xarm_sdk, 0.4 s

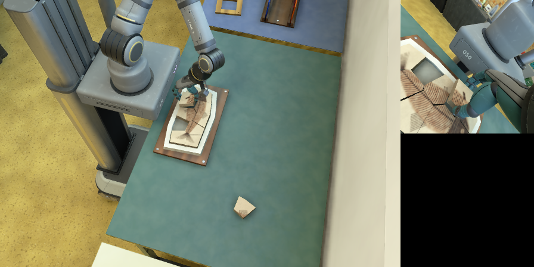R 253 16 72, 14 0 -99, -99 -1 -14, 47, tips 13 9 105, 20 68 105, 6 69 105. Base. Camera 483 -627 1025, -13 47 -87, 96 27 0
arm.set_servo_cartesian([252.8, 16.5, 72.1, -171.7, -0.2, -89.7])
arm.set_gripper_position(494)
arm.move_thumb(12.6, 9.0, 104.6)
arm.move_index(19.7, 68.2, 105.4)
arm.move_middle(5.7, 68.8, 105.2)
base.move(0.0, 0.0, 0.0)

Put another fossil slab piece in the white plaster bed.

arm.set_servo_cartesian([239.8, 23.6, 67.6, -171.7, -0.3, -93.6])
arm.set_gripper_position(340)
arm.move_thumb(13.5, 28.4, 101.7)
arm.move_index(18.9, 58.7, 104.5)
arm.move_middle(5.4, 58.1, 103.2)
base.move(0.1, 0.0, 0.0)
